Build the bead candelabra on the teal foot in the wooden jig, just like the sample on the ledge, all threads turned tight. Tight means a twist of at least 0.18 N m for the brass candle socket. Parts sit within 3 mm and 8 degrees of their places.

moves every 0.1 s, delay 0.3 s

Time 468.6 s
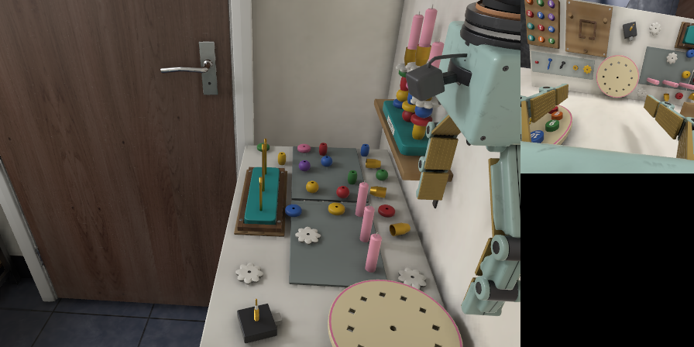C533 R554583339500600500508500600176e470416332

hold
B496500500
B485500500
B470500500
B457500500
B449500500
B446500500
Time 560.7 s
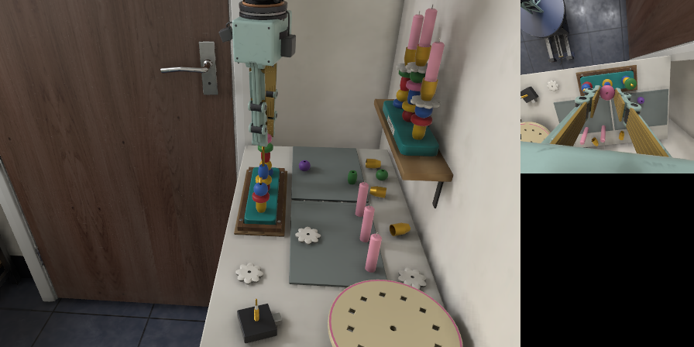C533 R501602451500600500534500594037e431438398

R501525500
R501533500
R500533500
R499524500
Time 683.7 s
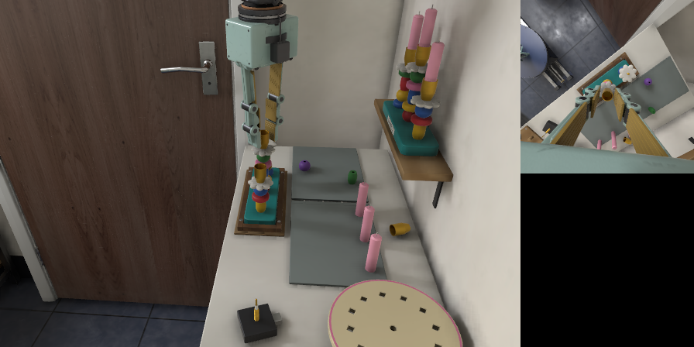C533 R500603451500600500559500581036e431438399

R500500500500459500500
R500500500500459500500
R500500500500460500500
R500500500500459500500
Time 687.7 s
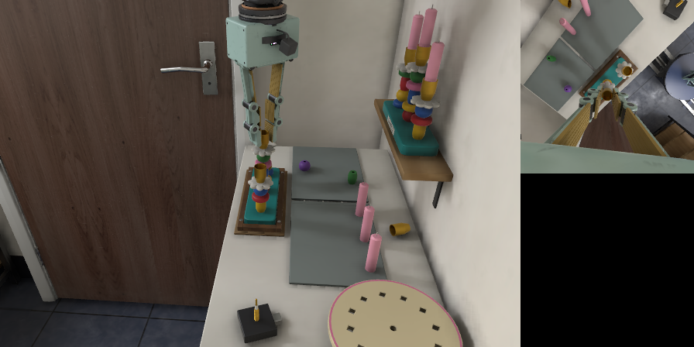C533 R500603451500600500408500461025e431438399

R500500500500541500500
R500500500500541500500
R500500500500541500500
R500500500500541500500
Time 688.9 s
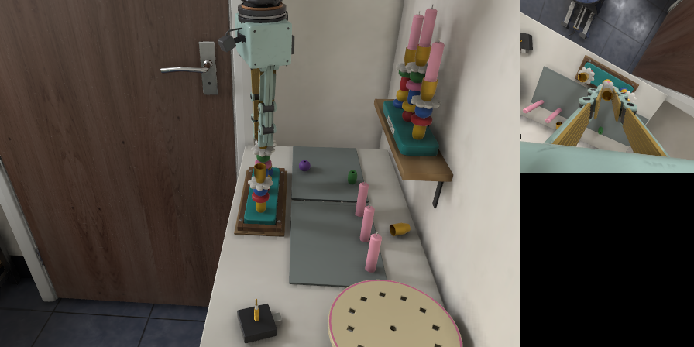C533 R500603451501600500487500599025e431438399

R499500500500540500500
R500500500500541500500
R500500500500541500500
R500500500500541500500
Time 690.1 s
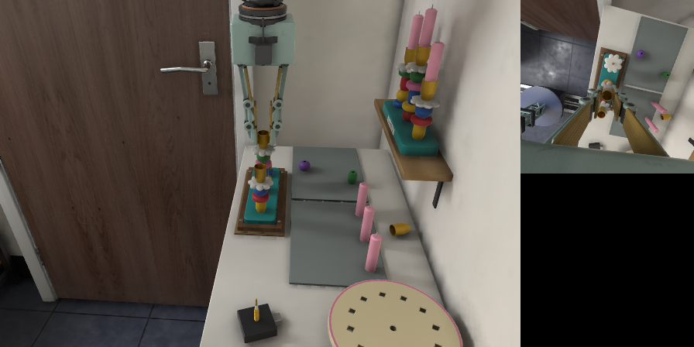C533 R500603451500600500599500486025e431438399

R500500501500518500500
R500500501500506500500
R500500500
hold
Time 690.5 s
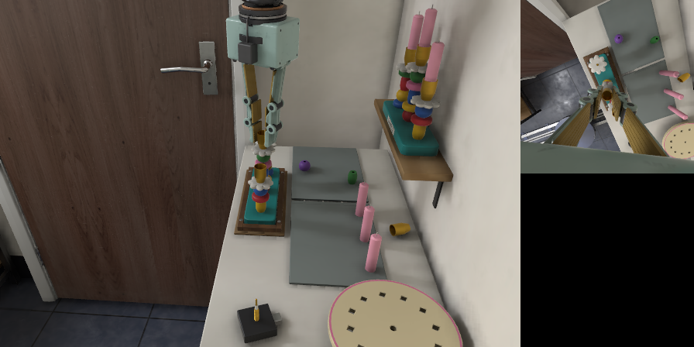C533 R500603451500600500578500437026e431438399

hold
hold
hold
hold
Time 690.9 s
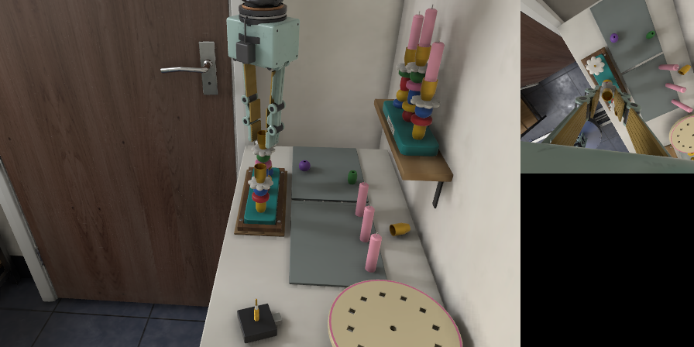C533 R500603451500600500577500436036e431438399

R500500500500483500500
R500500500500466500500
R500500500500459500500
R500500500500459500500
R500500500500459500500
R500500500500460500500
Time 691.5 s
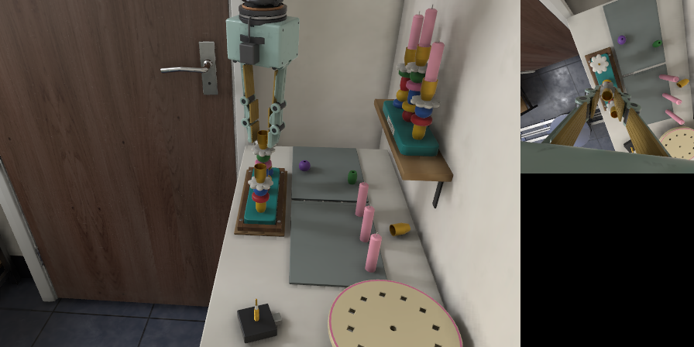C533 R500603451500600500593500464036e431438399

R500500500500459500500
R500500500500459500500
R500500500500459500500
R500500500500460500500
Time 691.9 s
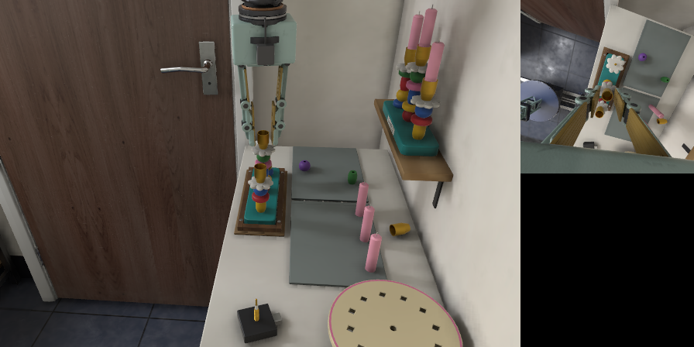C533 R500603451500600500595500532036e431438399

R500500500500460500500
R500500500500459500500
R500500500500459500500
R500500500500459500500
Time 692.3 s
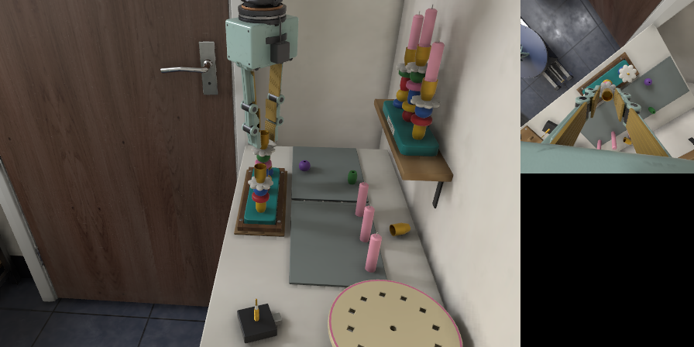C533 R500603451500600500560500580036e431438399

R500500500500459500500
R500500500500460500500
R500500500500460500500
R500500500500459500500
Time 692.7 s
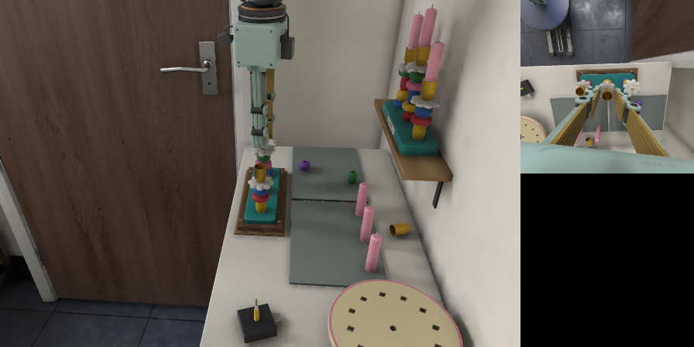C533 R500603451500600500509500600036e431438399

R500500500500459500500
R500500500500459500500
R500500500500459500500
R500500500500460500500
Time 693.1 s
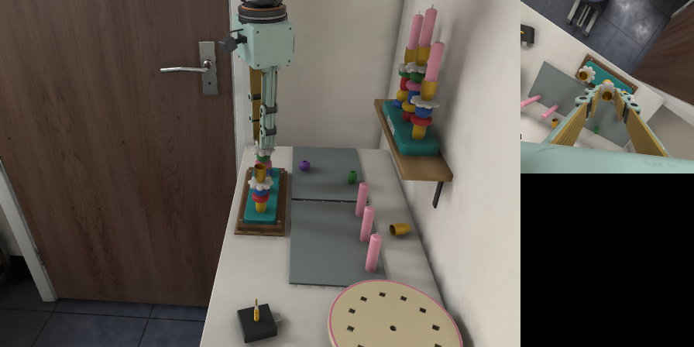C533 R500603451500600500450500587036e431438399

R500500500500460500500
R500500500500459500500
R500500500500459500500
R500500500500460500500
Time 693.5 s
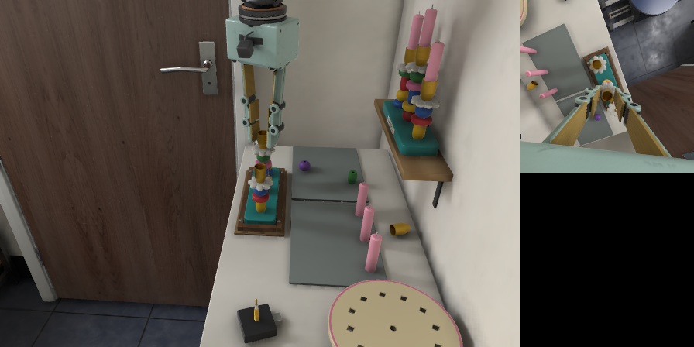C533 R500603451500600500410500543036e431438398

R500500500500459499500
R500500500500459499500
R500500500500459500500
R500500500500460500500
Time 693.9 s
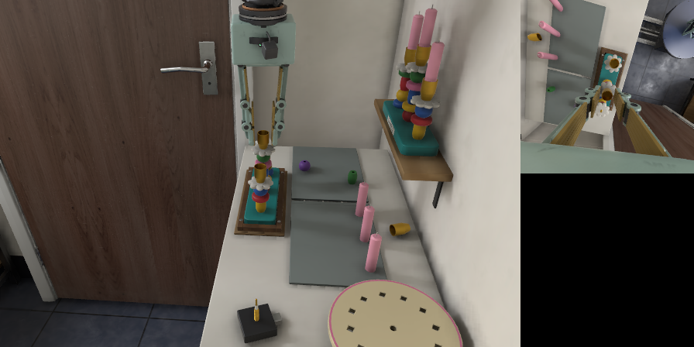C533 R500603451500600500403500475036e431438399

R500500500500460500500
R500499500500459500500
R500500500500459500500
R500500500500459500500
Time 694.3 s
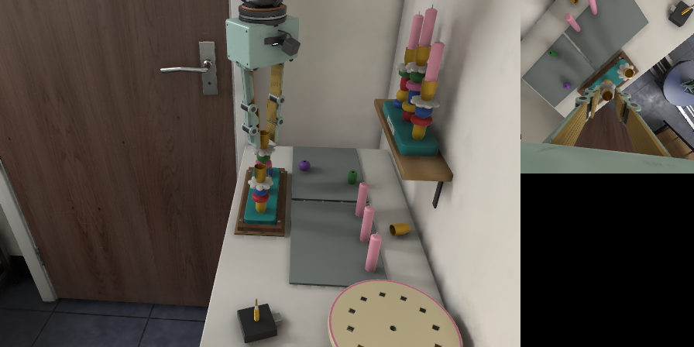C533 R500603451500600500430500429036e431438399

R500500500500460500500
R500500500500460500500
R500500500500459500500
R500500500500464500464
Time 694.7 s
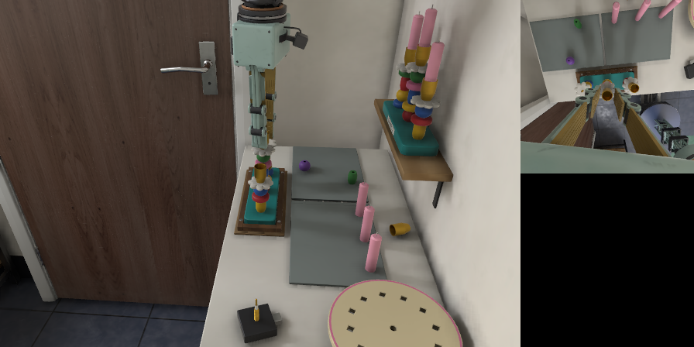C533 R500603451500600500484500401036e431438399

R500500500500479500500
R500500500500497500500
R500500500500519500500
R500500500500535500500
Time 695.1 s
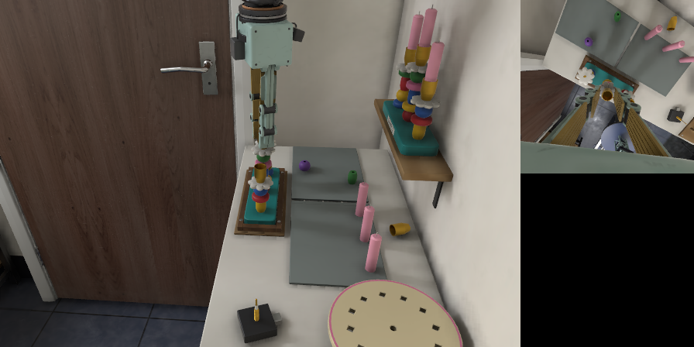C533 R500603451500600500540500408030e431438399

R500500500500541500500
R500500500500541500500
R500500500500541500500
R500500500500541500500
